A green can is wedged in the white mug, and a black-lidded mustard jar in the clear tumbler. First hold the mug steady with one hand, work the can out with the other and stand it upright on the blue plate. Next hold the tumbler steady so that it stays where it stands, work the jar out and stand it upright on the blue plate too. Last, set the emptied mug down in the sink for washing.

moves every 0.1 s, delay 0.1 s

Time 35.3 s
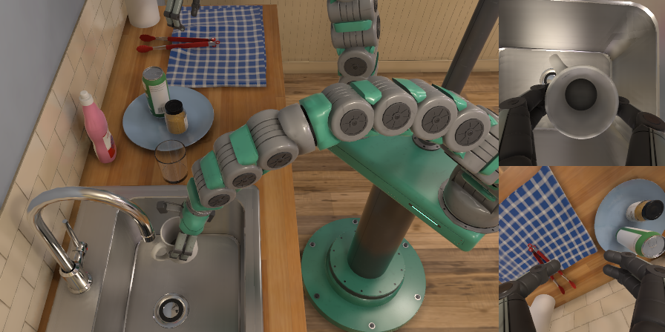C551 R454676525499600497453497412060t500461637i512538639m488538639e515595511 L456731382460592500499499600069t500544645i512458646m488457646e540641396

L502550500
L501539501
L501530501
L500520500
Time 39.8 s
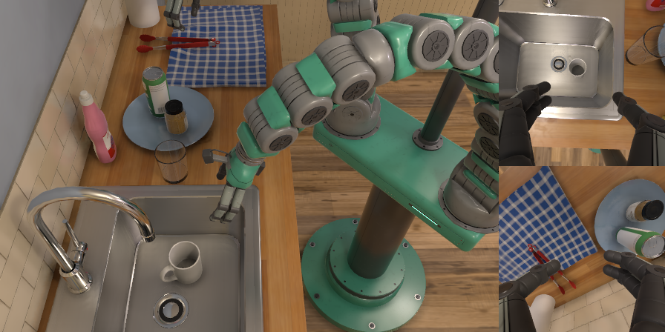C551 R454676525499600497453497412060t500461637i512538639m488538639e515595511 L483691387459591500499500600092t500555645i512446647m488446647e568610409

hold
L500500500
hold
hold
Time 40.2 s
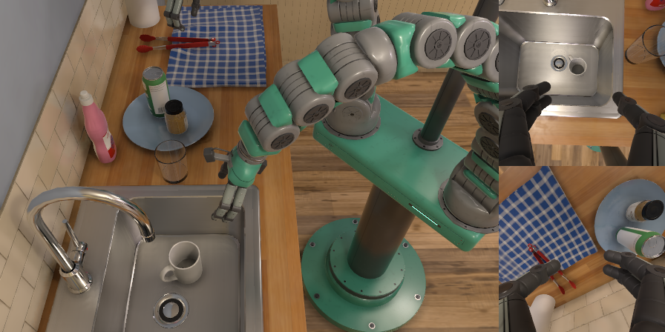C551 R454676525499600497453497412060t500461637i512538639m488538639e515595511 L483691387459591500499500600092t500555645i512446647m488446647e569610409

hold
hold
hold
hold
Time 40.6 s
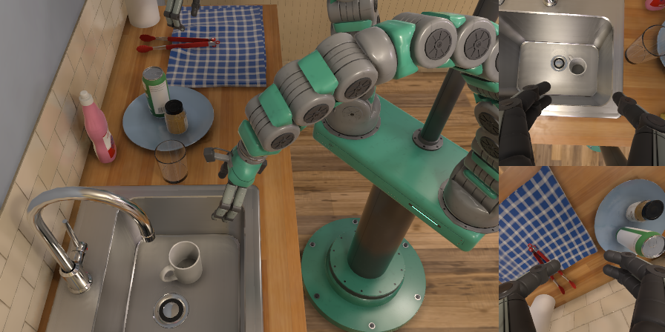C551 R454676525499600497453497412060t500461637i512538639m488538639e515595511 L483691387459591500499500600092t500555645i512446647m488446647e569610409

done
